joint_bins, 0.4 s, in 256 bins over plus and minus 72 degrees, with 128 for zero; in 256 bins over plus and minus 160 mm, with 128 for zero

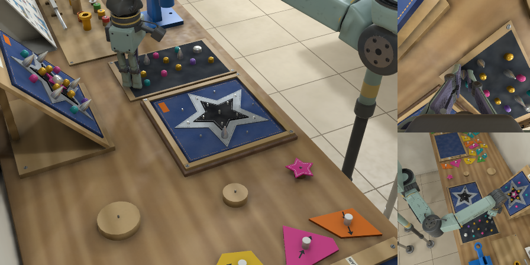R joints 76 99 -82 85 -81 99 -129, 699 -305 22, 0 0 -100, -65 -76 0, 12. Torso joints 574. Base. Camera 979 637 681, -32 -69 -65, -90 44 -2

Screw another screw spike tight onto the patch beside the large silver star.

128 132 132 126 132 132 126 17 128 128 128 128
